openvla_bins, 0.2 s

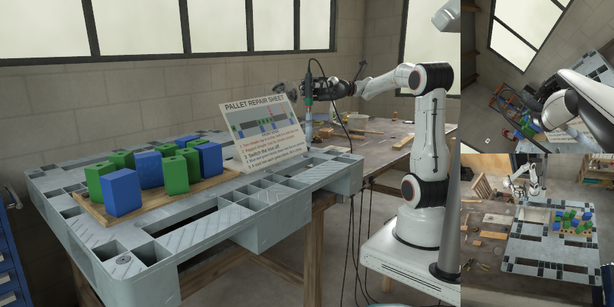R 336 -289 1291, -74 19 -64, -67 -23 71, 26, tips 22 45 175, 29 93 177, 6 92 177, -17 91 173, -39 93 155. Base. Camera 1396, -6 -96 -28

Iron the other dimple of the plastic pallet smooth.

128 128 128 128 128 128 20 128 128 128 128 128 128 128 128 128 128 128 128 128 128 128 128 128 128
